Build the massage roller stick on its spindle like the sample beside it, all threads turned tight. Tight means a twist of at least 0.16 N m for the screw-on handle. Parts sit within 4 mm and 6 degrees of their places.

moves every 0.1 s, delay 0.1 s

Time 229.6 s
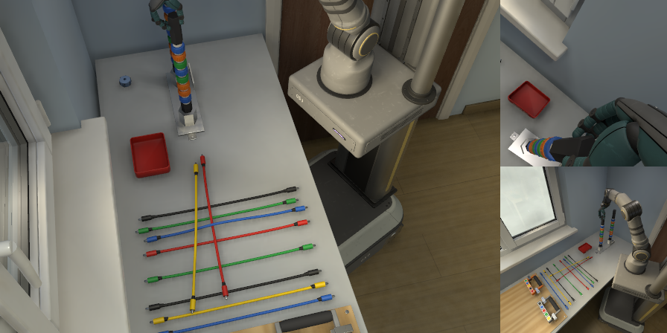C555 R454738522534594499406534502022t514522604i520555605m504558605e537682502

R500500504500565499500
R501500504500565499500
R502500504500565499500t502532487m501481492
R502500503500563499500
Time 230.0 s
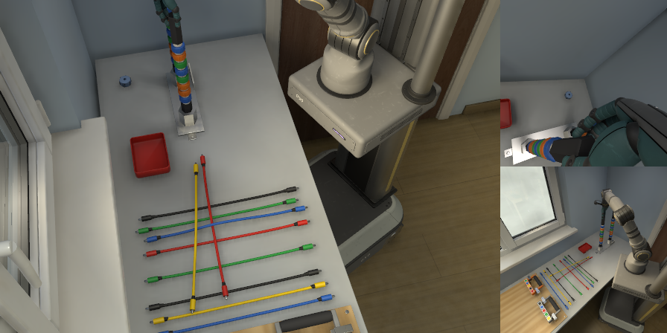C555 R454738522521594474439533572022t514522604i520555605m504558605e536686491

R502500502499552499500t501529488i498486495m501482492
R502500501499539499500t502530487
R502501501499530499500t505532486i497486495m500480491e488513494
R502500501499527500500
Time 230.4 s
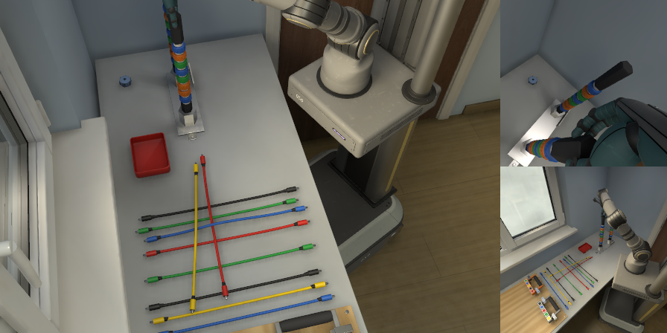C555 R454738523502594467493533594022t509522603i521554605m506560605e531693485

R502500501498527500500t508531487
R502500501498526500500
R502500500498518499500t512531487m497478491
hold
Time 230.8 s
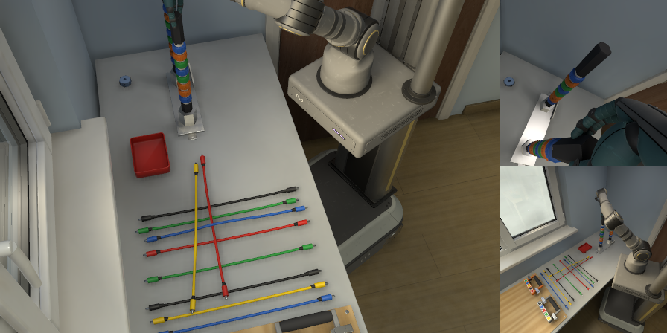C555 R454738523491594468524533591022t506523603i522553605m508561605e527697484

Rt514531487i496487495m496477491
hold
Rt515531486
R501500500498500500500t512525491i497490496m497482493
R501500500498496500500t505509498i499496499m499494498
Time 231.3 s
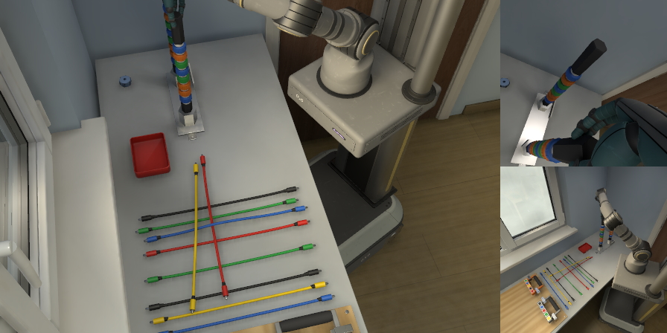C555 R454738523490594469527533591022t506522603i521553605m507561605e526698484

R500500500498491499500t500499500i501500500m501500500
R500500500498488499500t500499500i501501500m501501500
R499500501499487499500t500499500i500502500m501503500
R499498501499491500500t500499500i500503500m500503500
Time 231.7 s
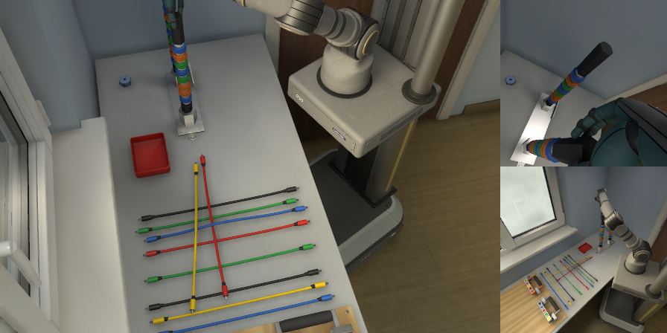C555 R454738523494594467518534592025t506520603i522554605m507561605e527697484

R499496501t501495500i500508500m500506500
R500489500t504488500i499513500m499510500
R501482500500500500500t505487500i499514500m499510500
R504473500t505491501m498506500
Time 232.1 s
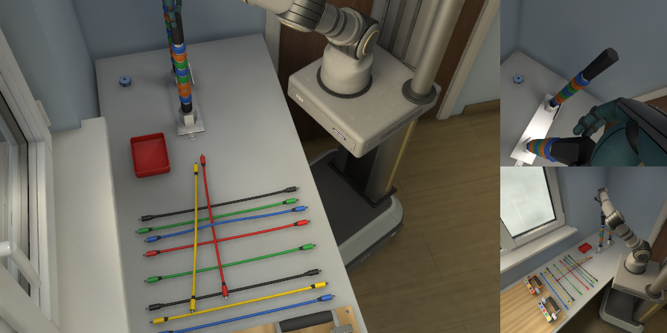C555 R454736523496594466510534593037t507515604i522562605m507568605e528695485

R509468500t503497501m499501500e505494504
R521468498i499502500m499499500
R534473497
R547482497
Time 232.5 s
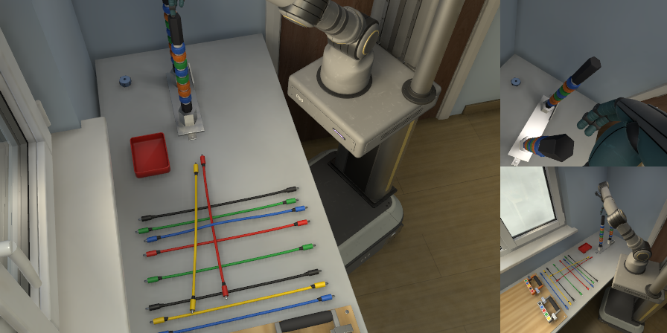C555 R458725523496594466510534593053t512506604i521571605m506573605e530693486

R553490497
R549496497e544491486
R539499497
R522500498
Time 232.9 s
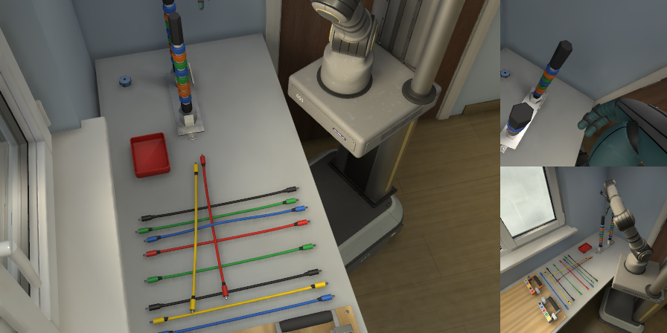C555 R476720521496594466510535593053t512507605i520572605m505572605e548686482

hold
R501500501
hold
hold
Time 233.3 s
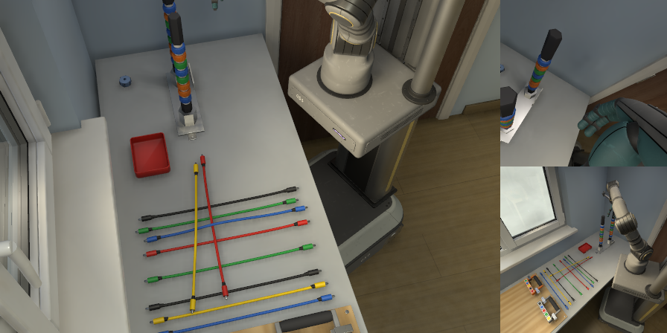C555 R482720521496594466510534593053t512507605i520572605m505572605e552687480

hold
hold
hold
hold
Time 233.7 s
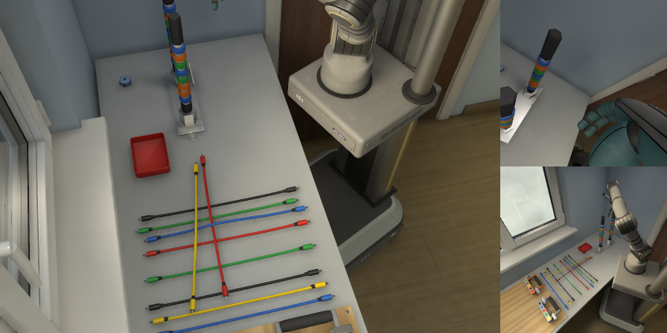C555 R482720521496594466510534593053t512507605i520572605m505572605e552687480

hold
hold
hold
hold
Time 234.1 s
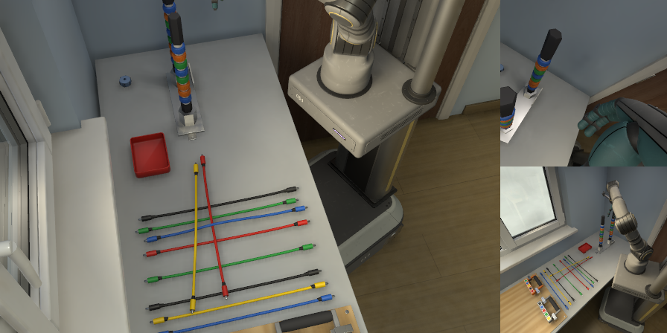C555 R482720521496594466510534593053t512507605i520572605m505572605e552687480

done
